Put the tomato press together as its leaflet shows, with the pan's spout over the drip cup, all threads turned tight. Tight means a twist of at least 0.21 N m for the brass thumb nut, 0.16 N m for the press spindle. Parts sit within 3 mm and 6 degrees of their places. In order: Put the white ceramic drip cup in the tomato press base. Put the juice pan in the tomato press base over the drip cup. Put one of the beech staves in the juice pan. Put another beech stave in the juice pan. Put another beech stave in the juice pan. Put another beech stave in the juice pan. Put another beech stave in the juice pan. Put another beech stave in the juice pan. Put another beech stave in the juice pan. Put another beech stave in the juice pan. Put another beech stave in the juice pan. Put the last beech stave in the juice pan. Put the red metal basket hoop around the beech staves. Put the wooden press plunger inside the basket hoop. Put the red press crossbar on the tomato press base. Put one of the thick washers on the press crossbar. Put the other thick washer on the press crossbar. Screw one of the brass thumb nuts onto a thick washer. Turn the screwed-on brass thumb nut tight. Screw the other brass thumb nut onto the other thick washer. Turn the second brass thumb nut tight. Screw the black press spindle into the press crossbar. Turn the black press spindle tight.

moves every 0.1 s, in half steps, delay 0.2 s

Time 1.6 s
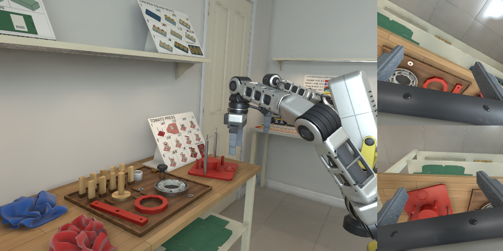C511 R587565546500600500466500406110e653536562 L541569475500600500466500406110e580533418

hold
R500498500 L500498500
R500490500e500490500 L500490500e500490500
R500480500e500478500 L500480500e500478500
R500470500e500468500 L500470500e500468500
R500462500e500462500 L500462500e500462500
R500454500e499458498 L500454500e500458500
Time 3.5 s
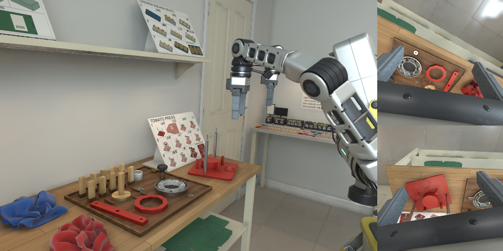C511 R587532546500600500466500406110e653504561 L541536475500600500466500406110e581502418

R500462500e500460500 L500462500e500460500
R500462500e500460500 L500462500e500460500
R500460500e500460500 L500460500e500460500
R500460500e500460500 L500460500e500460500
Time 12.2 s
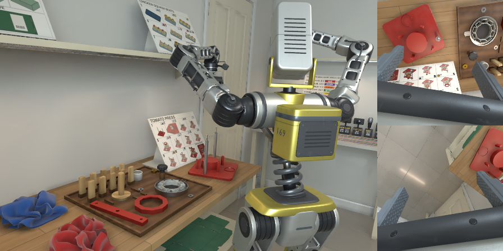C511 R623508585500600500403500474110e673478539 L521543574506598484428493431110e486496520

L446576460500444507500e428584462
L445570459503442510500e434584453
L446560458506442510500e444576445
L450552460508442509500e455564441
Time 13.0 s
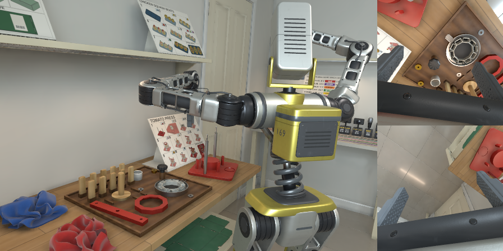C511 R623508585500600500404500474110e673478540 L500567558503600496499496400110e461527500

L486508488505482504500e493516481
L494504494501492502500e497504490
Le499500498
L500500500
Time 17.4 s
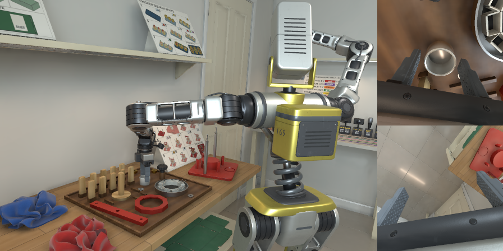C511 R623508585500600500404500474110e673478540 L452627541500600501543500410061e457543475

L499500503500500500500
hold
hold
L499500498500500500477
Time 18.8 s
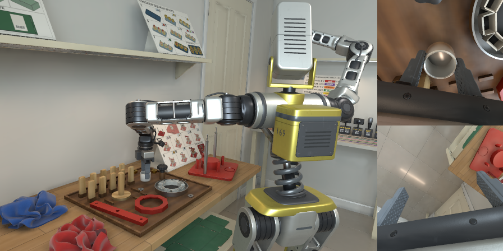C511 R623508585500600500404500474110e673478540 L457619541500600500543500410047e457540473

L605464507
L620474509
L626482511499498498500
L627488510
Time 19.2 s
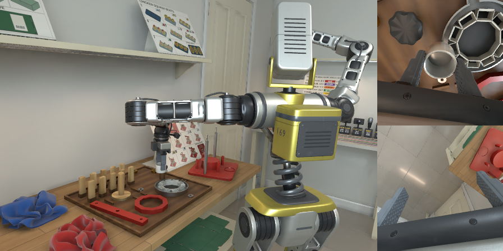C511 R623508585500600500403500474110e673478540 L480611543500600501544501410047e457540475

L629490509e506512569
L629488509e513512583
L628488511500498500500e524518598
L628490519e536522609
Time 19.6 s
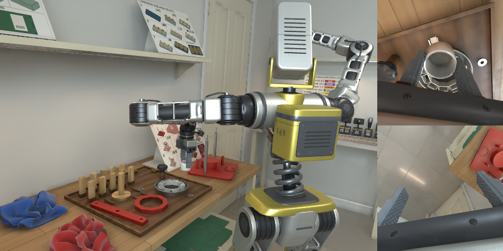C511 R623508585500600500403500474110e673478540 L509609544500600500545500411047e459543490

L626494527499498498500e550520617
L618498545
L608502563502498499500
L594510583502498499500
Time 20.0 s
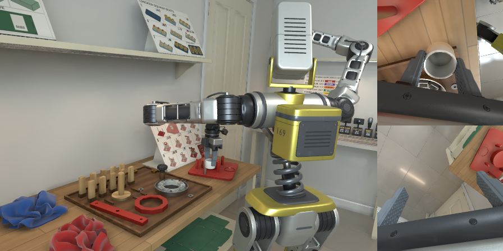C511 R623508585500600500403500474110e673478539 L536608552500600500546500411047e470548515

L580516599
L560520611502498499500
L542524617502498499500
L529526611
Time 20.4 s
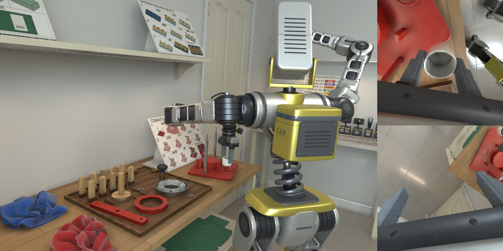C511 R623508585500600500403500474110e673478539 L551611571500600499547500412047e489551534

L519528598
L509528569
L502526538
L497516518
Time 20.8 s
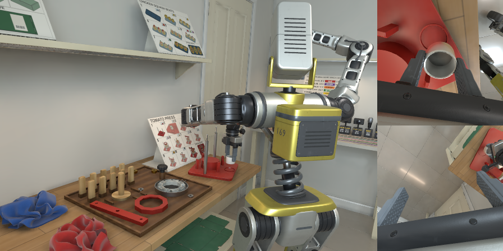C511 R623508585500600500403500474110e673478539 L557617592500600499548499412047e504553542

hold
hold
hold
hold
L501512497
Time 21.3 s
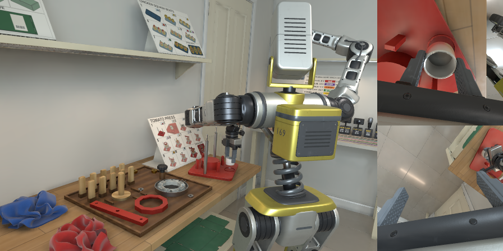C511 R623508585500600500404500474110e673478540 L556619593500600500547500412047e506554542

L502526496
L501530497
L500526500
L500520500
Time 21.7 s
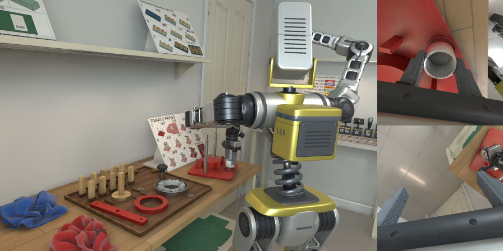C511 R623508585500600500403500474110e673478540 L557624592500600500547500412047e506556542

L500516500
L500510500
hold
hold
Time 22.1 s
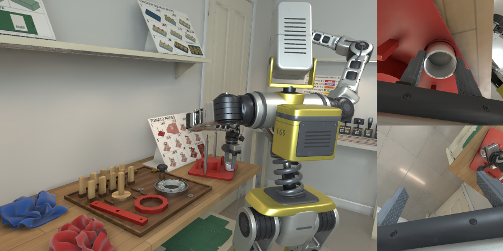C511 R623508585500600500403500474110e673478540 L557626592500600500547500412047e507557542

L500502500500500500516
hold
hold
hold
hold
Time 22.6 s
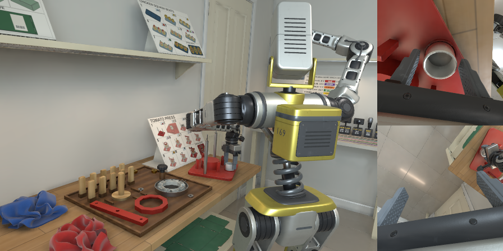C511 R623508585500600500403500474110e673478540 L557627592500600500547500412063e507558542

hold
L500488500
L500470500
L498448497500496500500
L496430489500492500500
L489420474499484498488
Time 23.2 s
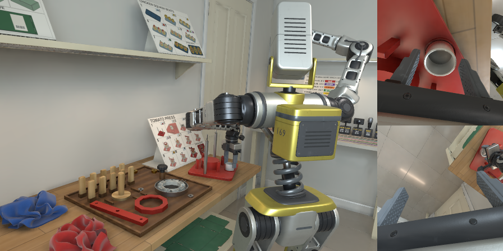C511 R623508585500600500403500474110e673478540 L557622592500600500548500412063e506555542

L479420457500472500500
L470424439500460500500
L460428419500448500500
L449444407497438499500
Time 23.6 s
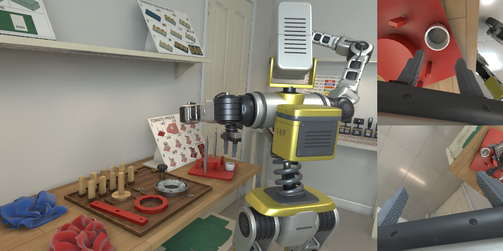C511 R623508585500600500404500474110e673478540 L552603583500600501565501424051e495547539

L436466405497430499500
L425488407497426499500
L418508410498424501500
L413522414498424501500
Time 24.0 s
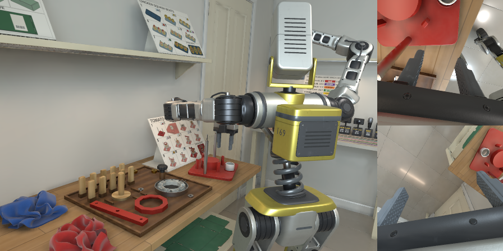C511 R623508585500600500404500474110e673478540 L541594566501600501591500459051e477545525

L409530419497424499500
L408536420497426499500e446496379
L407540423497426499500e455486371
L408542425498426501500
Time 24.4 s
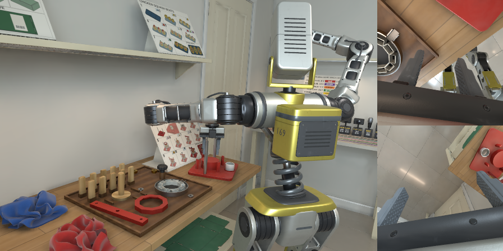C511 R623508585500600500403500474110e673478540 L521599548500600501599500515051e462546500

L410542424498428501500
L410542424500428500500
L408540425500428500500
L414538431500434500500
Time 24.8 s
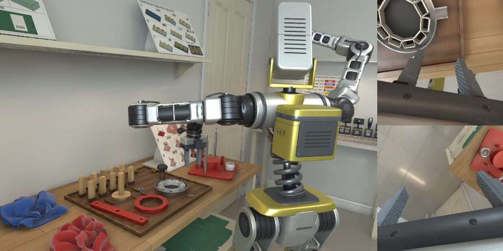C511 R623508585500600500403500474110e673478540 L501608531500600500575500566051e457541471

L427538441500442500500
L445534456498456501500
L465530472498474501500
L483522487500488500500
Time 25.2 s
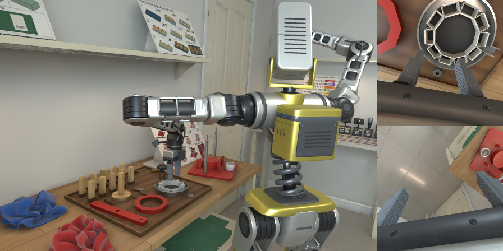C511 R623508585500600500403500474110e673478539 L482618516500600500533500594051e460533454

hold
hold
hold
L500500500
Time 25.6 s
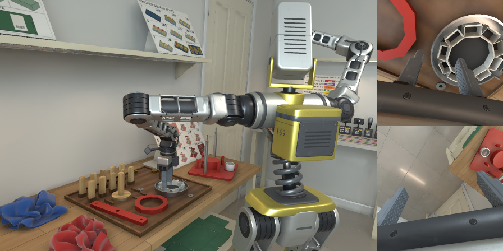C511 R623508585500600500403500474110e673478540 L480621514500600500528500596051e460533453

L500502500500500500495
L500514500
L500526500
L500532500
L501534502
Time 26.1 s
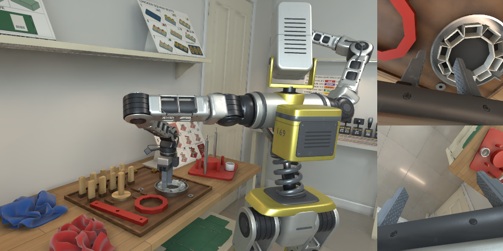C511 R623508585500600500403500474110e673478539 L480623514500600500528500596046e460534454

L498530501
L500522500
L500512500
L500506500
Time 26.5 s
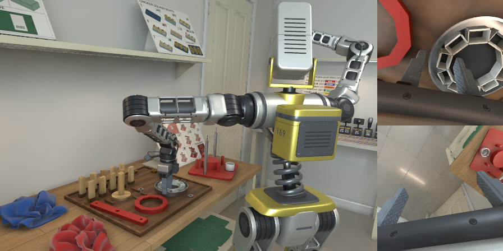C511 R623508585500600500403500474110e673478539 L479629514500600500528500596046e459536457

hold
hold
L500500500500500500478
hold
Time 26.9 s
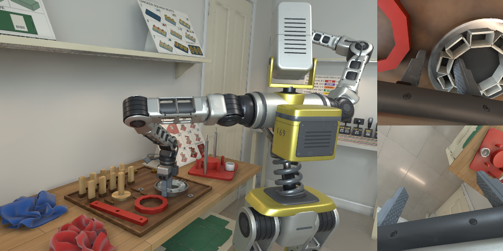C511 R623508585500600500403500474110e673478539 L479631514500600500528500596046e459536457

hold
hold
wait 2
L501478502
L500454504
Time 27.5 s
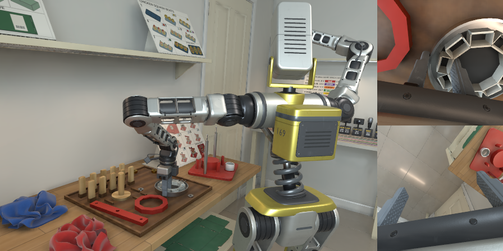C511 R623508585500600500403500474110e673478539 L479631514500600500528500596034e459536457

L500430516500504500500
L497418530500510500500
L495422550503518501500
L493434570503524501500
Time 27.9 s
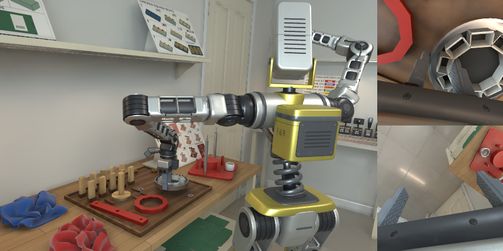C511 R623508585500600500403500474110e673478539 L480620517500600499530501595034e460534455

L491448597502534499500
L488458619502540499500e486534602
L487470629502542499500e494528614
L488478631503544501500e504522615
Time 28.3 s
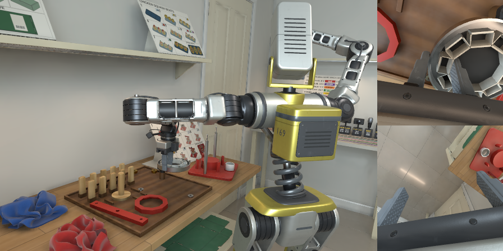C511 R623508585500600500403500474110e673478539 L478606534500600499551501586034e457539470

L492482631503546501500e515518617
L495484631503546501500e526510620
L510490629503548501500
L529494625503550501500
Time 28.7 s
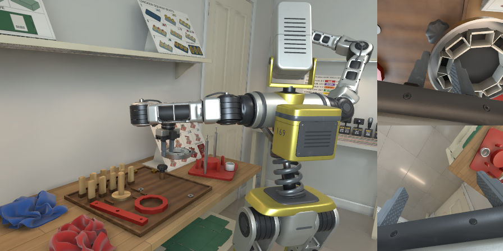C511 R623508585500600500403500474110e673478539 L476602563500600499577501564034e461543497

L556502616502550499500
L580510599503546498500
L601518575504542500500
L614522553503536501500
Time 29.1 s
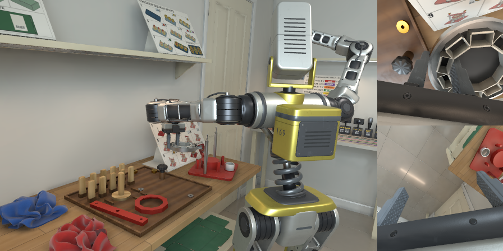C511 R623508585500600500403500474110e673478539 L488602592500600499596500527034e474545521

L611528533502528499500
L598528520501522497500
L567526511501516497500
L538524505
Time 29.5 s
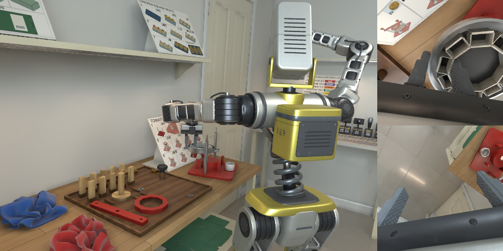C511 R623508585500600500404500474110e673478539 L509607600499600500600501507034e486548533

L515514502501502497500
L504504500
hold
hold
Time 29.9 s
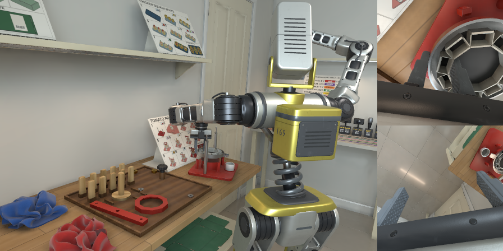C511 R623508585500600500404500474110e673478540 L516611601500600500600500501034e489550534

L500506500
L500516500
L502522499
L502522499
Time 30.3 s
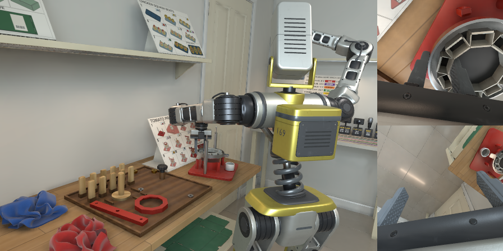C511 R623508585500600500404500474110e673478539 L516613601500600500600500501034e489551534

L502520499
L500516500
L500508500
hold
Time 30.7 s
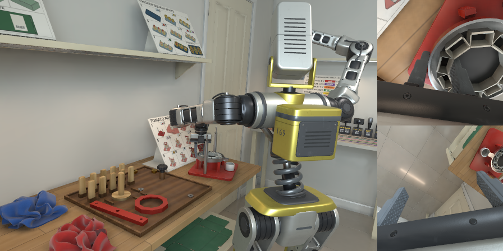C511 R623508585500600500403500474110e673478539 L517618601500600500600500501034e490553534

hold
L500502500500500500511
hold
hold
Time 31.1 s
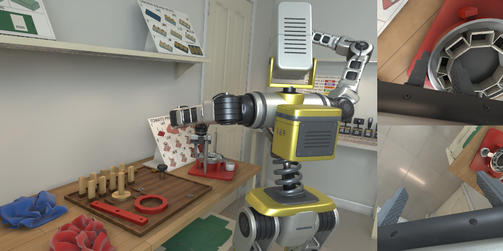C511 R623508585500600500403500474110e673478540 L516618601500600500600500501034e490553534

hold
hold
hold
L500488500
L500468500
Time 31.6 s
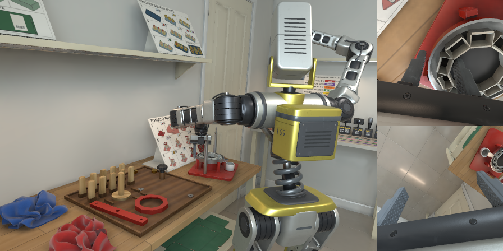C511 R623508585500600500404500474110e673478540 L516618601500600500600500501045e490553534

L493450492500498500500
L477438481500492500500
L456444466500484500497
L437460449500478500500
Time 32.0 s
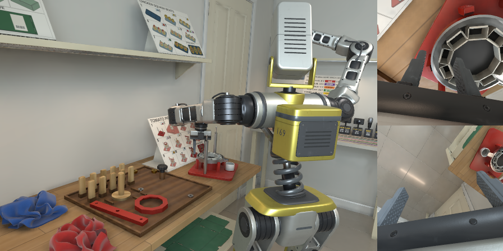C511 R623508585500600500403500474110e673478540 L514609599500600500600500504045e486549532

L420476434497472499500
L406488426499468498500
L400498420500466500500
L402502419498464501500
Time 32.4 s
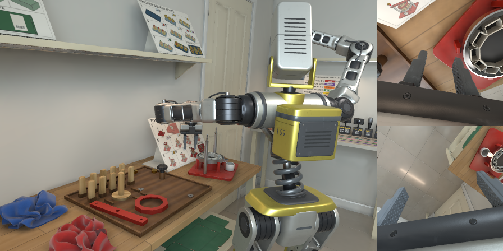C511 R623508585500600500404500474110e673478540 L494602583500600500596500527042e471546518

L401502422497464499500
L400504420499464498500
L399504418500466500500
L400502420498466501500
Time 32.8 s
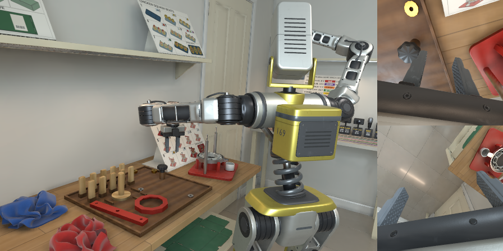C511 R623508585500600500403500474110e673478540 L475603568501600500587499550042e461545497

L401502422498464501500
L400502420500464500500
L405504424500468500500
L417506431500472500500
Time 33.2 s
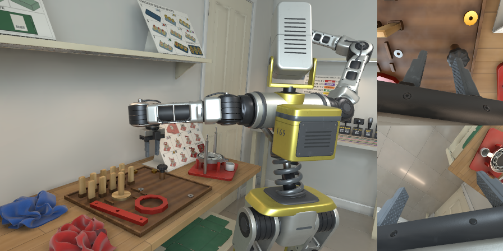C511 R623508585500600500403500474110e673478540 L452603550500600500570500571042e457541479

L436510448500476500500
L460516468498484501500
L479516485
hold
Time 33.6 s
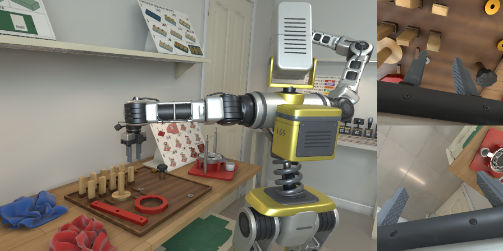C511 R623508585500600500403500474110e673478540 L438606538500600500556500583042e457539470

L499502498
hold
hold
L500512500500496500493
L497524499500492500500
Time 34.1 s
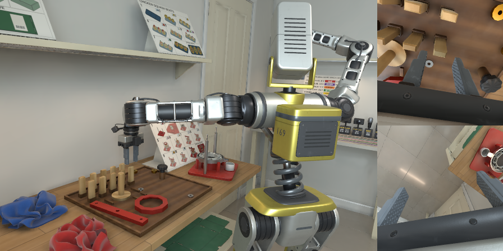C511 R623508585500600500403500474110e673478539 L437607538500600500556500583042e457539470

L497532499500494500500
L500534500500496500500
L501530502
L500520500
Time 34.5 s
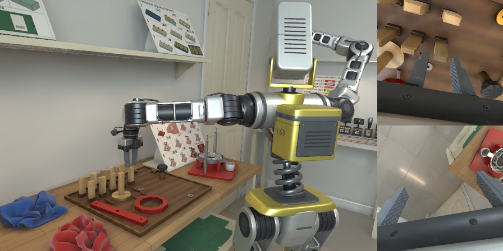C511 R623508585500600500404500474110e673478539 L437612538500600500553500585035e457541471

L499512498
hold
hold
L501500502500500500477
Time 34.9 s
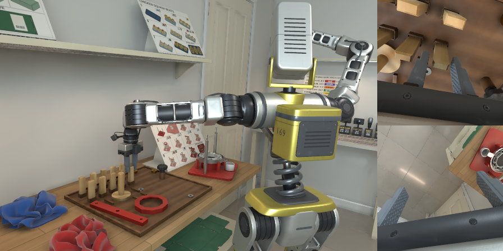C511 R623508585500600500404500474110e673478539 L437616538500600499552500585035e457542472

hold
hold
hold
hold
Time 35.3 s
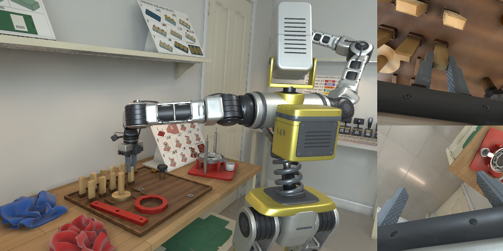C511 R623508585500600500403500474110e673478539 L437616538500600499552500585022e457542472

hold
L500480500
L500456500
L505436504
L517428513500500500500
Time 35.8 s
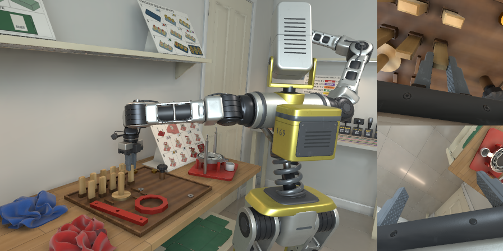C511 R623508585500600500403500474110e673478539 L437610538500600499552500585022e457541471

L543438533
L566454551e497494530
L584474566500506500500
L594488574500512500500
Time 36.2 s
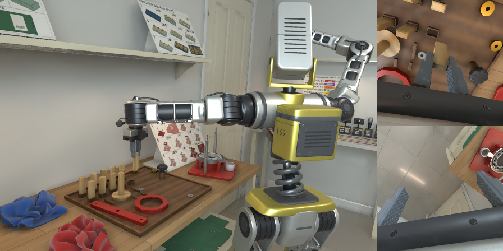C511 R623508585500600500403500474110e673478539 L448597546500600500553500585022e457539474

L599496578499522498500
L599494578501530497500
L598494577502536499500
L598494577500542500500
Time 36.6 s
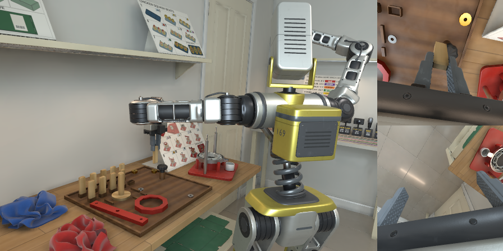C511 R623508585500600500403500474110e673478540 L467596561500600500565500576022e459541490

L599494578500546500500
L600494577500550500500
L599494576502552499500
L598494577502552499500
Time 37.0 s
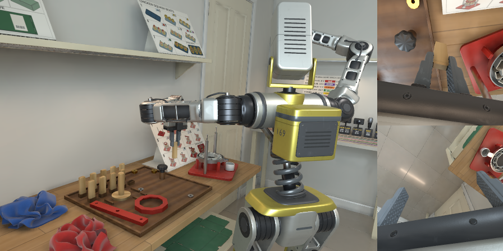C511 R623508585500600500403500474110e673478539 L489595578500600499587500549022e466543510

L598494577500550500500
L598494577500550500500
L598494577502552499500
L597496575503550501500
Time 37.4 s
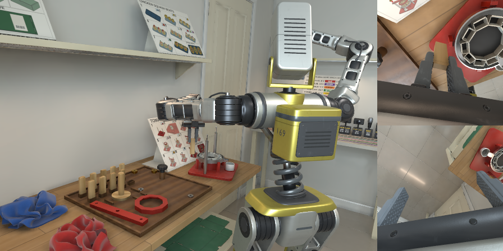C511 R623508585500600500403500474110e673478539 L511594595500600499599500512022e482543530

L586498569503544501500
L573500559502538499500
L550508540502526499500
L528514523503516501500
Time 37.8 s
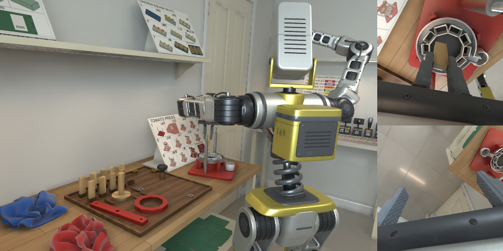C511 R623508585500600500403500474110e673478539 L531593609500600499597500477022e503541543

L511512510
hold
hold
hold
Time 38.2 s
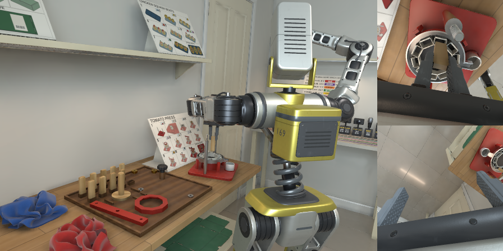C511 R623508585500600500404500474110e673478540 L534595612500600500595500470022e508541545

L500512500497498499500
L498522501497496499500
L500526500500496500500
L500524500
L498522501
